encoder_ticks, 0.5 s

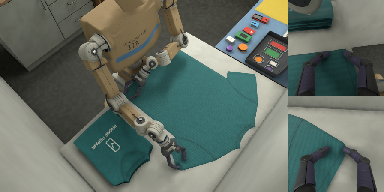R joints 41 11 1 69 -22 -61 109, 660 -340 15, 71 -1 -70, -1 -100 0, 36, tips 0 -26 146, 0 26 146. L joints 40 -7 -75 96 -47 -34 141, 184 -226 13, -9 -82 -57, -99 11 0, 35, tips 0 27 146, 0 -25 146. Torso joints 424. Base. Camera 746 -611 1163, -37 33 -87, 74 66 -6
2512,2171,2064,2837,1801,1359,3292,36,0,-26,146,0,26,146,2506,1969,1196,3145,1515,1663,3647,35,0,27,146,0,-25,146,424,0,0,2048

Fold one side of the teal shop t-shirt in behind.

2513,2166,2051,2833,1814,1357,3293,26,0,-15,146,0,27,146,2513,1969,1202,3131,1511,1673,3642,21,0,21,146,0,-16,147,424,0,0,2048
